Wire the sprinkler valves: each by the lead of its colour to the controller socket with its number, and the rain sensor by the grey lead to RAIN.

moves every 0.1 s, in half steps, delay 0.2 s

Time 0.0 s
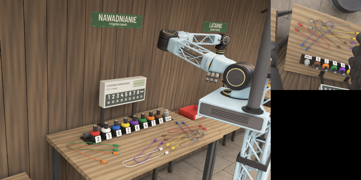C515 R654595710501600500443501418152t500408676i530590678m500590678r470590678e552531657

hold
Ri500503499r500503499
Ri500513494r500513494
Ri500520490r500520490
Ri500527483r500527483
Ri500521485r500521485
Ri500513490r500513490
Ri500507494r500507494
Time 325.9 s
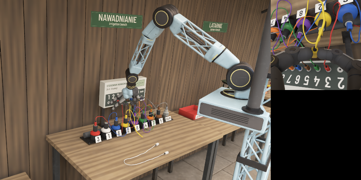C515 R494654693496588547409516461007t500482657i530626655m500512659r470626655e538498611

R442528544516462488500
R455536542515470490500
R466534538510480494500
R482524522505490498500
hold
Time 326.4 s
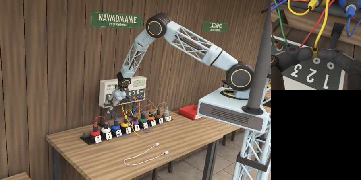C515 R478660703488582556430533436007t500482657i530626655m500512659r470626655e530512610

R502500501
hold
hold
hold
hold
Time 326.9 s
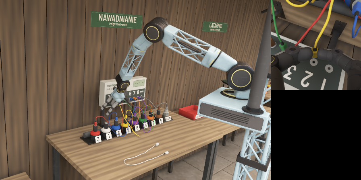C515 R477662705487582556432534435007t500482657i530626655m500512659r470626655e529514610

hold
R502500501
hold
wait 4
R490494506e509496521
R483488511501500498500
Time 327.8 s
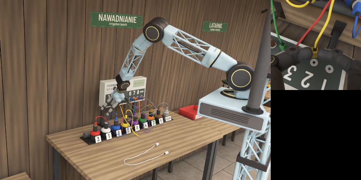C515 R477662705487582556432534435007t500482657i530626655m500512659r470626655e529514610

R484488514
R492496507
R496498503
hold
hold
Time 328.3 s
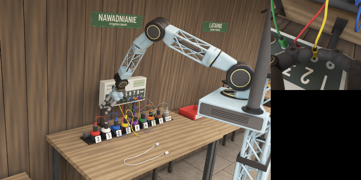C515 R474660707488581557432535435007t500482657i530626655m500512659r470626655e531514615

R500500500
hold
hold
hold
hold
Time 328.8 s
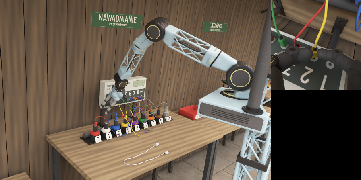C515 R474660707488581557432535435007t500482657i530626655m500512659r470626655e531514615

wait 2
R498500504
R494500506497500501500
R493500510
R493500510
R494500508
R491498509
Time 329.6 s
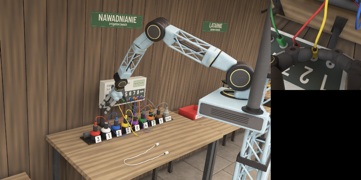C515 R473660709487582556432534435007t500482657i530626655m500512659r470626655e533514618

R490500510
R489500512
R489502512
R489502512
R492502511
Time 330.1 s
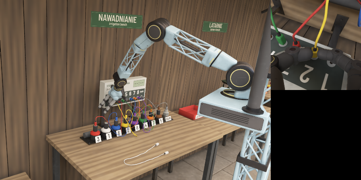C515 R471660710488582556432534435007t500482657i530626655m500512659r470626655e533515620

hold
hold
R494500506t500509495m500485492
R498500504t500500501m500499500
R499500502t500499500m500500501
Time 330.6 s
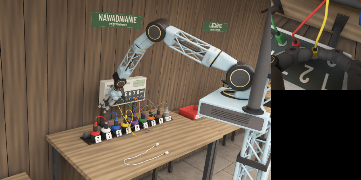C515 R471660710488582556432534435007t500482657i530626655m500513659r470626655e533515620

R499502502498500499500t500499500m500501500
Rt500499499
Rt500499499m500501499
R501498498t500495500m500505500
R503492495t500491501i500500501m500510500r500499501
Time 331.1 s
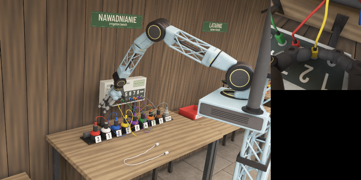C515 R471660710488582556432534435011t500480657i530626655m500514660r470626655e533515621

R504476484i500499501
R509460471t500497501m500505501
R529462445499506502500t500501500i500499501m500501500r500499501
R556478425497514505500t500502500
R579506415494526508500
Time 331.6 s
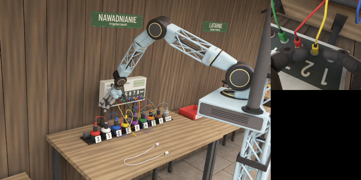C515 R472655706487582555432533435028t500473658i530625657m500524660r470626656e534507615

R590524416493536510500
R600542419490544510500
R601548420492548511500
R601552420492552511500
R601554420493554512500
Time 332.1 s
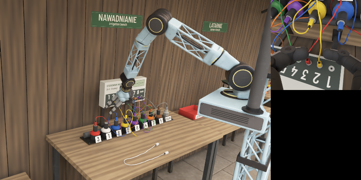C515 R494659686495585552414523455026t500474657i530625657m500524660r470625657e530504594

R602554423494556511500
R600554422496558512500
R600554422499558511500
R599554421499558511500
R599554421500558509500
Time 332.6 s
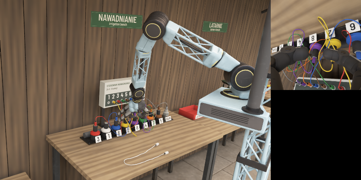C515 R520672666509587548401510500026t500474657i530625657m500524660r470625657e525511579

R600552422502556508500
R600554422505554507500
R598556423505554507500
R597560425506550506500
R592564429506546506500
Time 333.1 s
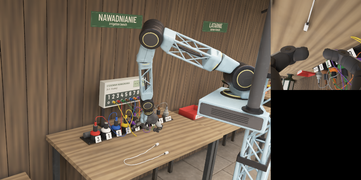C515 R545686646523588542412501547026t500474657i530625657m500524660r470625657e520522568

R580564436507540504500
R563564450505532503500
R537562472504522502500
R516558488502514501500
R502536496502508501500
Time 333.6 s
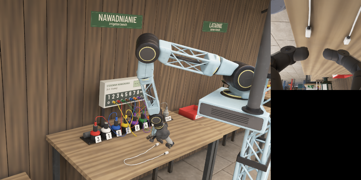C515 R564700632533587538433494574026t500474657i530625657m500524660r470625657e517536562

hold
R500500500
hold
hold
R497514501498502499500
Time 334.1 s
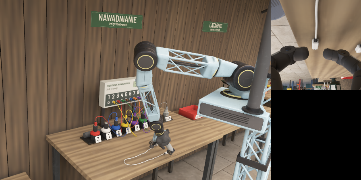C515 R567708630535586537438492578026t500474657i530625657m500524660r470625657e515544563

R496528500
R496530503
R497518501
R500506500
R500502500
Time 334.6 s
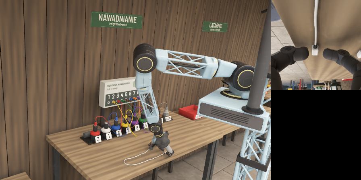C515 R566713630536586536439493579026t500474657i530625657m500524660r470625657e515549564

hold
hold
hold
Rt500503500m500497500
Rt500504500m500496500
Rt500504500m500496500
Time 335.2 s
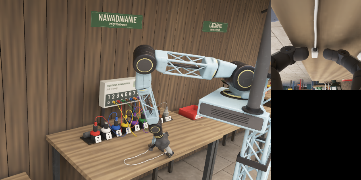C515 R566713630536586536439493579025t500475658i530625657m500523660r470625657e515549564

Rt500504500m500496500
Rm500496500
Rt500503500m500496500
Rt500503500m500496500
Rt500504500m500496500
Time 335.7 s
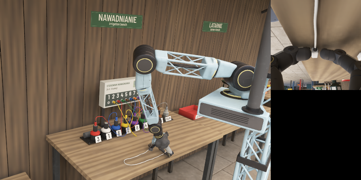C515 R566713630536586536439493579014t500480658i530625657m500517660r470625657e515549564

Rt500499500m500499500
Rt500505496i500496503m500490494r500498502
Rt500512492i500493506m500480487r500494505
Rt500517489i500493506m500474482r500491508
R500496500i500492506m500476484r500492506
R502488501t500517490i500492506m500474484r500492506
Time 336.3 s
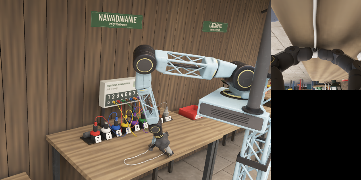C515 R566713630535586536439493579008t500482657i530622659m500513658r470621661e515549564

R502474501i500492506r500492506
R502460501i500492506r500492505
R500462500500502500500t500517490i500492505m500474483r500492505
R501480498i500492505
Ri500492505r500494503
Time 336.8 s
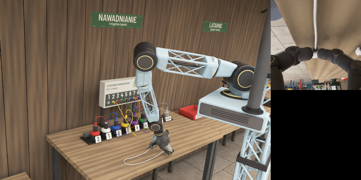C515 R566707631535587536439493579007t500482657i530612667m500513659r470608670e516542564

R500500500i500492505
Ri500492504r500495502
Ri500493503r500495502
Ri500495502r500495502
hold
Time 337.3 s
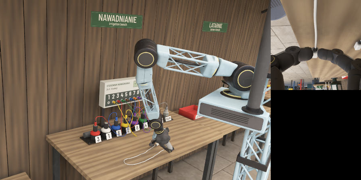C515 R566706630536586535439493579007t500483657i530599674m500513659r470599674e516541564

hold
Ri500504499r500504499
Ri500515491r500516491
Ri500517490r500517490
Ri500517489r500517489
Ri500515489r500516488
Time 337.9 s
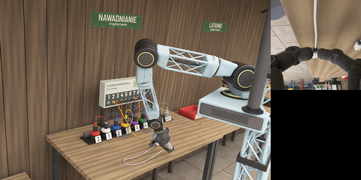C515 R566706630536586535439493579007t500483657i530608669m500513659r470608669e516541564

Ri500512490r500513489
Ri500509493r500508493
hold
hold
R500474500500502504500
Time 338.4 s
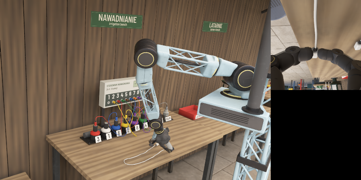C515 R566706630536586535439493579007t500483657i530626655m500513659r470626655e516541564

R497448501502508510500
R482428508503514520500
R463428519504522527500
R438432528504528534500
R420440535505532537500
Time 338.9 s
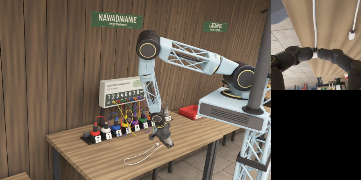C515 R562694632528590534448484584007t500483657i530626655m500513659r470626655e519526569

R407448539506534540500
R396454542506538544500
R391458544509544548500
R390460545509546550500e525456534
R387462546511546551500e517470523
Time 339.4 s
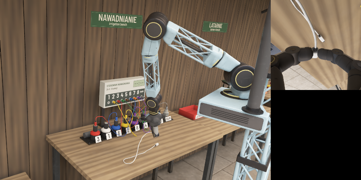C515 R538681641505594534487467594007t500483657i530626655m500513659r470626655e527506583

R385466545511546551500e511482517
R384468547513546552500e503496506
R385472545513546552500e494510494
R384476543515544553500
R382480543516542551500
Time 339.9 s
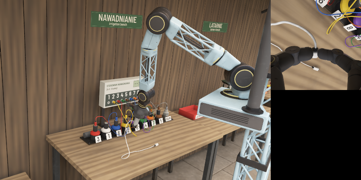C515 R508672653481587546540465584007t500483657i530626655m500513659r470626655e530502585

R383484544518538551500
R384486543518536548500
R391492539518532546500
R397498540518526543500e470574468
R410508538517522536500
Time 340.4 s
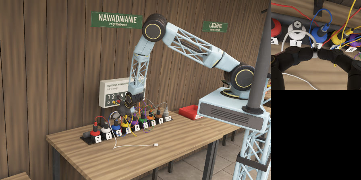C515 R479667665466568565578481560007t500483657i530626655m500513659r470626655e523514578

R420518535515518531500
R444532529510512524500
R466540525508506515500
R487530516505502507500
hold
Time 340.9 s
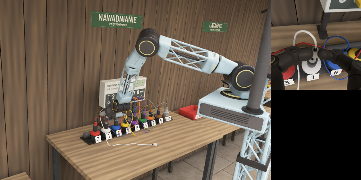C515 R461671673462553576588496547007t500483657i530626655m500513659r470626655e517532576

R499502497
hold
hold
hold
R505510496501500503500
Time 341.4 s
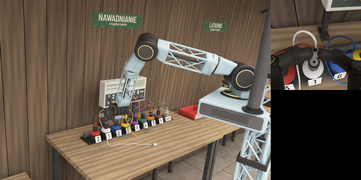C515 R461673674462551577588497547007t500483657i530626655m500513659r470626655e517535576

R506520492
R506522492
R502510496
R502504501
hold
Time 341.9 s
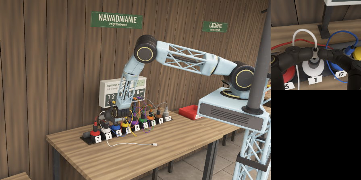C515 R461676672461550577588497547007t500483657i530626655m500513659r470626655e516537577

hold
hold
R501500498
R500504500
R500508500
R500510500
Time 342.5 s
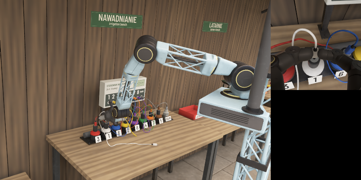C515 R462677672461550577588497547007t500483657i530626655m500513659r470626655e516538577

R500510500
R500510500
R500512500
R500514500
R500516500
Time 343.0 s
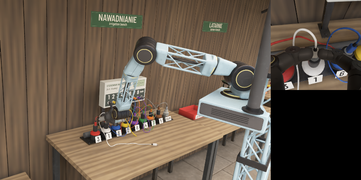C515 R462679672461550577589497546007t500483657i530626655m500513659r470626655e516540577

R500518500e497518494
R500520500e497520494
Re497516496
R499512502
hold
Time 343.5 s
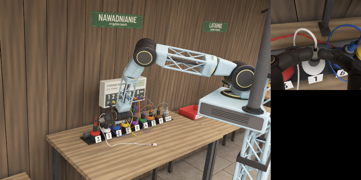C515 R462681672461550577588497547007t500483657i530626655m500513659r470626655e515542576

hold
R500508500t500509495m500485492
R500504500t500499500m500499500
Rm500500501
R500504500t500499500m500501500
hold
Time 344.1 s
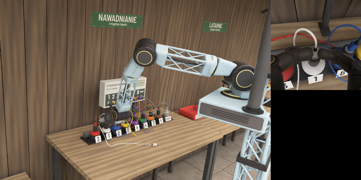C515 R462681672461551577588497547009t500482657i530626655m500514659r470626655e515542576

R500500500t500499500
R501498498t500495500m500504500
R503494495t500491500i500499501m500509500r500499501
R511486479t500493501
R524480463t500497501i500499501r500499501
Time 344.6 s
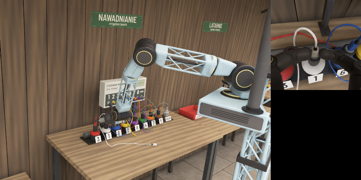C515 R462681672461550577588497547019t500477657i530626655m500519659r470626655e515541576

R545482454496498495500i500499501m500501501
R562488456491496491500t500501500
R572498468483492482500
R574506480477490474500e519434537
R575510490472486467500e524430558
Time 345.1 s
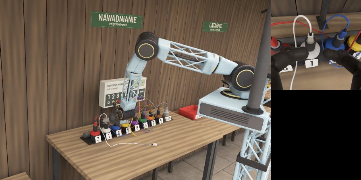C515 R474678662462557573587495550026t500474657i530625657m500524660r470625656e518530575

R583514492468482462500e529428577
R590516493463476458500e537428597
R598520495459472453500
R606524497458468448500
R611528500458466443500
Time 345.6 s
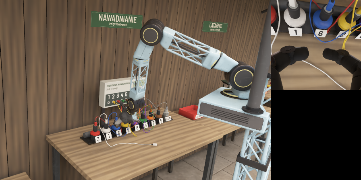C515 R495682659475584548573484567025t500474657i530625657m500523660r470625656e525514593

R614530499459462442500
R614532499459462442500
R611532500463462442500
R604536501467464446500
R597538497474468450500
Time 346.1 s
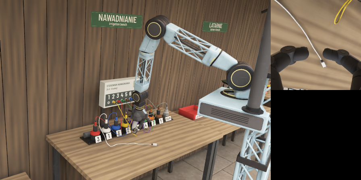C515 R523690658510598515538482591025t500474657i530625657m500523660r470625656e531512613

R590540498479472455500
R579546497483476459500
R566552499487478466500
R541556499489484474500e480580503
R518554500493490483500e485572503
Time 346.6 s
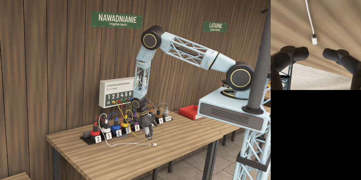C515 R545701657543590505510490599025t500474657i530625657m500523660r470625656e526530615

R504536500498494490500e489548499
R500514500500498496500e495520497
R498500499
hold
hold
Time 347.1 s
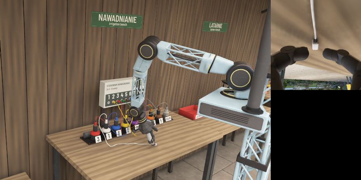C515 R548708657551586505504492600025t500474657i530625657m500523660r470625656e524540616

R499514502499498502500
R496528503499496502500
R499528502
R500518500
R500506500
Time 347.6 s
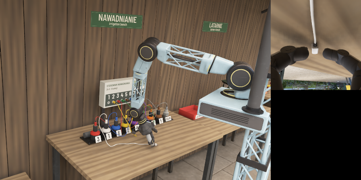C515 R547712657550586505502493600025t500474657i530625657m500523660r470625656e523544616

hold
R499500502
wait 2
Rt500503501m500496500
Rt500505501m500495500
Rt500504500m500495500
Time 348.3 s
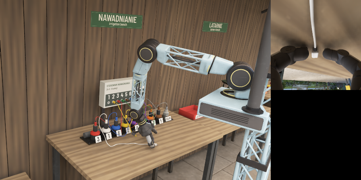C515 R547713657550586505502492600025t500475658i530625657m500523660r470625656e523544617

Rt500504500m500495500
Rt500503500m500495500
Rt500503500m500495500
Rt500504500m500494500
Rt500502498m500495497r500499501
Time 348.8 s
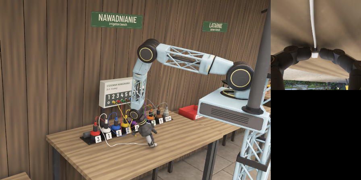C515 R547713657550586505502492600011t500480659i530625657m500515661r470625656e523544617

Rt500509494i500496503m500484490r500494505
Rt500515489i500493506m500475482r500493506
R500496500t500517489i500493506m500474481r500493506
R500488500t500518490i500492506m500473482r500492506
R501474498t500517490i500492506r500492506
R500460500i500492506r500492506
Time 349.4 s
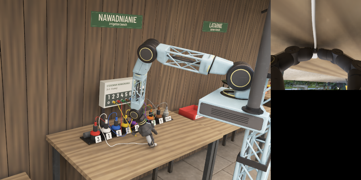C515 R547713657550586506502492600007t500482657i530620661m500513659r470618663e523543616

R500462500i500492505r500492505
R500478500i500492505r500492505
Ri500492505r500493504
Ri500492505r500493504
Ri500492504
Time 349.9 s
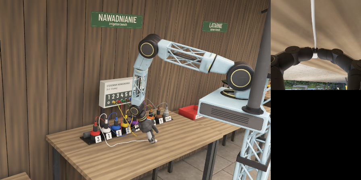C515 R547706657550587505502492600007t500482657i530607670m500513659r470605671e524537615

R503496499500498500500
R500472500499492502500r500497501
R498446499495486504500i500496501
R490424502493474505500
R485418503490464506500r500497501
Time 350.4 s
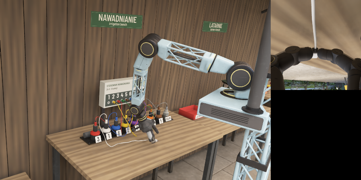C515 R547703657549587507499493600007t500482657i530597675m500513659r470598675e525532615

R469414506489454508500
R460412508487450507500
R451408510488442505500
R443406513490434506500
R433408514491426504500
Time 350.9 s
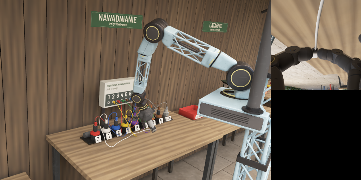C515 R540681659540591515464501593007t500482657i530594676m500513659r470595676e532508611

R427412522492422502500
R420422530496422500500
R412434537499422497500
R405450542501420494500e516478500
R402464548505420491500e507492504
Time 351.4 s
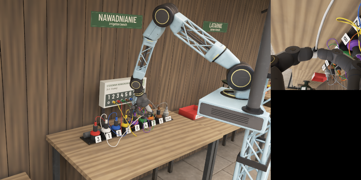C515 R522660664522593529414505551007t500482657i530594676m500513659r470595676e541491606

R400476556507422490500e495508504
R397488556510422490500e484522500
R399498557514426487500e476534498
R405506560516432486500e471542498
R412510559516440486500
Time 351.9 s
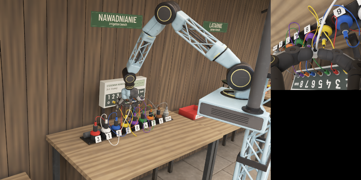C515 R496652677505590544402513484007t500482657i530594676m500513659r470595676e540493608

R420516557516446488500
R431528554515452490500
R442536553515460490500
R455540546513470493500
R466536538509480496500
